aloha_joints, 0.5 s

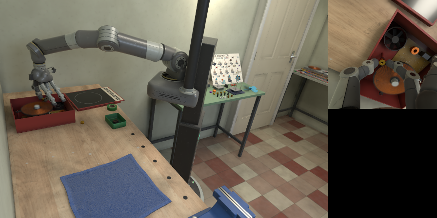R joints -44 71 -50 57 26 84 168, 730 276 964, 0 0 -100, -98 20 0, 19, tips 0 -23 175, 30 127 155, 0 20 177, -30 126 156. Torso joints 860. Base. Camera -201 1317 1615, 19 -87 -46, -96 -27 12
[-0.765, 1.237, -0.869, 0.995, 0.457, 1.458, 2.940, 0.13, 0.000, -0.023, 0.175, 0.030, 0.127, 0.155, 0.000, 0.020, 0.177, -0.030, 0.126, 0.156, 0.860, 0.000, 0.000, 0.000]

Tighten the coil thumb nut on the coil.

[-0.684, 1.164, -0.657, 0.987, 0.263, 1.388, 2.081, 0.13, 0.000, -0.023, 0.176, 0.030, 0.127, 0.155, 0.000, 0.021, 0.178, -0.030, 0.126, 0.155, 0.860, 0.000, 0.000, 0.000]
